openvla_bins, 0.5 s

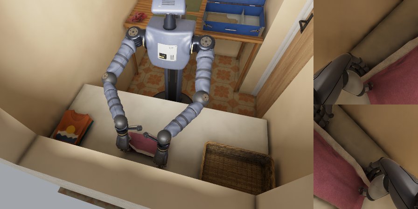R -170 243 1144, 11 25 96, -14 96 -23, 28, tips 15 25 124, 21 69 125, 3 69 125, -13 69 122, -28 71 109. L 20 314 1093, 16 30 94, 34 -91 23, 28, tips 15 -25 124, 21 -68 125, 4 -68 125, -13 -69 122, -27 -71 109. Base. Camera 1110, -6 -56 -82

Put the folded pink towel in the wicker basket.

123 119 105 102 125 132 97 128 126 128 128 130 128 128 131 128 128 131 128 128 132 128 125 133 111 103 120 135 96 128 132 128 128 126 128 128 124 128 128 125 128 128 124 128 128 128 128
